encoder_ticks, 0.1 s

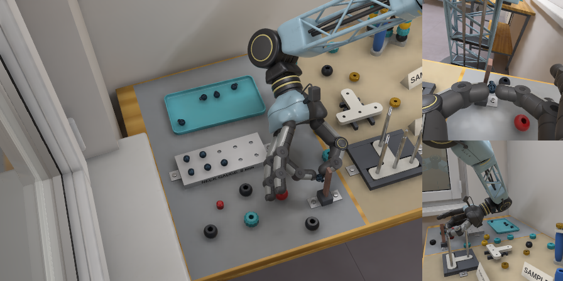R joints 14 72 51 89 -15 100 -57, 500 209 848, -92 -8 -39, -14 98 15, 7, tips 0 -17 158, 30 94 176, 0 14 161, -30 94 176. Torso joints 448. Base. Camera -47 462 1715, 62 -6 -78, -19 -98 -8
2206,2864,2624,3066,1874,3187,1400,7,0,-17,158,30,94,176,0,14,161,-30,94,176,448,0,0,2048

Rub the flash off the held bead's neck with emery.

2214,2845,2636,3074,1886,3199,1408,0,0,-8,153,30,94,176,0,-3,151,-30,94,176,448,0,0,2048
